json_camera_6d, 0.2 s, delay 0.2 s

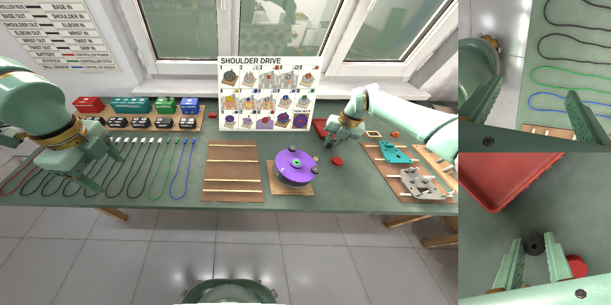R 415 -32 628, 0 63 77, 89 36 -29, 25. L -298 49 377, 0 63 78, 9 -77 63, 77. Base. Head 0 51. Camera 496, 0 -63 -78
{"right": {"position": [0.415, -0.032, 0.628], "rotation": [0.464, -0.685, 0.562, 0.886, 0.361, -0.292], "gripper": 0.025}, "left": {"position": [-0.298, 0.049, 0.377], "rotation": [-0.996, -0.070, 0.054, 0.089, -0.774, 0.626], "gripper": 0.077}, "base": [0.000, 0.000, 0.000], "head": [0.000, 0.891]}

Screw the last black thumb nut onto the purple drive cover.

{"right": {"position": [0.379, -0.043, 0.579], "rotation": [-0.058, -0.773, 0.631, 0.998, -0.039, 0.044], "gripper": 0.000}, "left": {"position": [-0.298, 0.049, 0.376], "rotation": [-0.996, -0.070, 0.055, 0.089, -0.775, 0.626], "gripper": 0.077}, "base": [0.000, 0.000, 0.000], "head": [0.000, 0.891]}
